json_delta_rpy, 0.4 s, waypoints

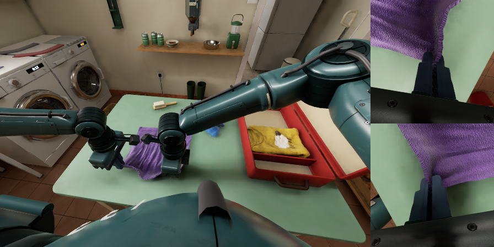R 316 77 60, 0 1 -100, 100 1 0, 3. L 309 274 58, -1 0 -100, -100 0 1, 3. Base. Head 9 46. Camera 109 12 508, 69 10 -72, 15 -99 0

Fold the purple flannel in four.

{"right": {"position": {"x": -17.3, "y": 0.1, "z": -11.7}, "rotation": {"roll": 0.0, "pitch": 0.0, "yaw": -0.1}, "grip": 0.01}, "left": {"position": {"x": -17.3, "y": -0.1, "z": -11.1}, "rotation": {"roll": -0.1, "pitch": 0.2, "yaw": 0.2}, "grip": 0.00}}
